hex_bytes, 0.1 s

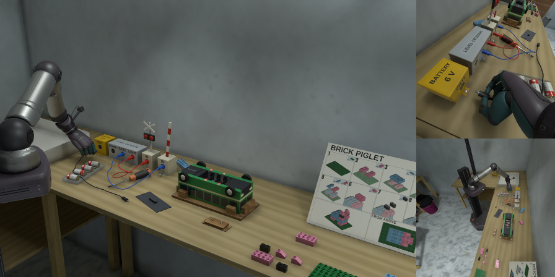R -544 912 2077, 8 91 41, 82 18 -55, 1, tips 19 35 106, 18 57 108, 7 45 62, -10 43 56, -22 42 51. Base. Camera 943, 0 37 93, 100 0 0

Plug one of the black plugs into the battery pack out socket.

86580782580D7977C4FFF800800800800800800800800800800800800800800800800800800
